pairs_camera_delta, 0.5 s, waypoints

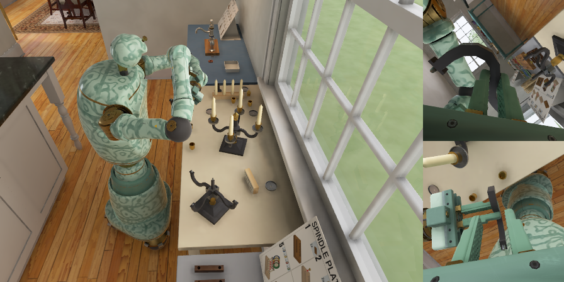R -112 -200 1191, 6 58 81, -30 79 -54, 31. L -128 -157 1272, -30 78 -54, 76 54 35, 12. Base. Camera 1023, 0 -74 -68

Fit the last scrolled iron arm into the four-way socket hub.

R: position x=+4 y=+36 z=+49 | L: position x=+0 y=+0 z=+0 rotation rx=-0.1 ry=-0.1 rz=-0.2 grip=-12 | base forward=+0 left=+0 turn_left=+0.0
